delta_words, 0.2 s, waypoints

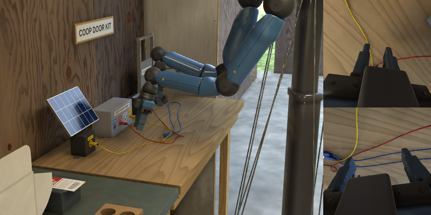R -17 610 2292, 0 100 0, -7 0 100, 94. L -102 646 2010, -29 95 -9, -30 0 95, 30. Base. Camera 732, 0 27 96, 100 1 0

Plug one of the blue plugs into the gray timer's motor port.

R away 1 L right 14 down 2 away 11 tipaway 2 ccw 10 tipright 2 open 1 B500500500
